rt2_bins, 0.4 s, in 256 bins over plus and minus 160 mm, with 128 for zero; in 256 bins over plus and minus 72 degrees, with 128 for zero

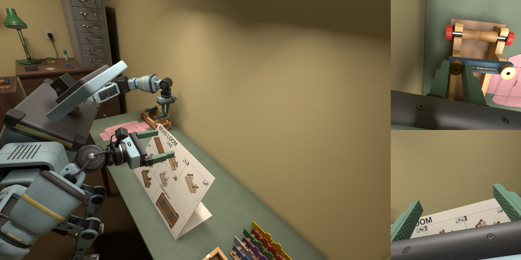R 505 -313 383, 94 35 -7, 35 -94 -3, 110. L 591 379 119, 0 0 -100, -93 -36 0, 21. Base. Camera 459 -808 770, 25 80 -55, 97 -23 11

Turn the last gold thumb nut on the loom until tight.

0 128 128 128 128 128 128 0 128 128 128 128 128 41 229 128 128 128
